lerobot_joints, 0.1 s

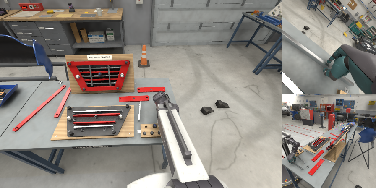R joints -2 78 27 -38 -82 100, 558 -91 15, 0 -1 -100, -1 -100 1, 4, tips 15 32 122, 15 66 123, 6 36 87, -8 31 78, -19 32 70. Torso joints 695. Base. Head -3 47. Camera 33 167 803, 68 -4 -73, -5 -100 0
{"j1.pos": -2.5, "j2.pos": 77.6, "j3.pos": 26.9, "j4.pos": -37.8, "j5.pos": -81.9, "j6.pos": 100.0, "grip.pos": 5, "thumb_x.pos": 15.0, "thumb_y.pos": 31.7, "thumb_z.pos": 122.0, "index_x.pos": 15.2, "index_y.pos": 66.0, "index_z.pos": 122.6, "middle_x.pos": 6.3, "middle_y.pos": 36.3, "middle_z.pos": 86.9, "ring_x.pos": -8.5, "ring_y.pos": 31.2, "ring_z.pos": 78.2, "little_x.pos": -18.5, "little_y.pos": 32.2, "little_z.pos": 70.4, "t1.pos": 695.1, "forward.pos": 0.0, "left.pos": 0.0, "turn_left.pos": 0.0, "pan.pos": -3.0, "tilt.pos": 46.9}

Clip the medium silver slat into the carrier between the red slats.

{"j1.pos": -2.5, "j2.pos": 77.1, "j3.pos": 27.3, "j4.pos": -37.8, "j5.pos": -81.5, "j6.pos": 100.4, "grip.pos": 0, "thumb_x.pos": 15.0, "thumb_y.pos": 36.1, "thumb_z.pos": 122.0, "index_x.pos": 15.2, "index_y.pos": 64.8, "index_z.pos": 122.5, "middle_x.pos": 6.2, "middle_y.pos": 36.6, "middle_z.pos": 86.5, "ring_x.pos": -8.6, "ring_y.pos": 31.4, "ring_z.pos": 77.3, "little_x.pos": -17.8, "little_y.pos": 32.7, "little_z.pos": 70.2, "t1.pos": 695.1, "forward.pos": 0.0, "left.pos": -0.1, "turn_left.pos": 0.0, "pan.pos": -3.1, "tilt.pos": 46.9}
